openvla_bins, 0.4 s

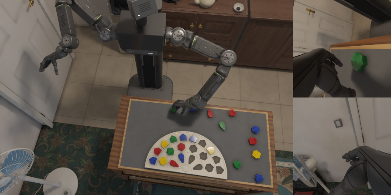R -525 -139 1300, -18 97 15, -95 -21 21, 81, tips 13 -10 103, 18 89 104, 3 90 105, -11 90 102, -24 88 86. L 200 85 1587, -26 69 67, 76 58 -31, 39, tips 12 -4 105, 12 -74 105, 5 -36 62, -8 -34 55, -18 -33 50. Base. Camera 1570, -5 -41 -91

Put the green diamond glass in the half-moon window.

128 128 128 128 128 128 255 128 128 128 128 128 128 128 128 128 128 128 128 128 128 128 121 122 151 129 133 136 123 128 128 128 128 128 128 128 128 128 128 128 128 128 128 128 128 128 128
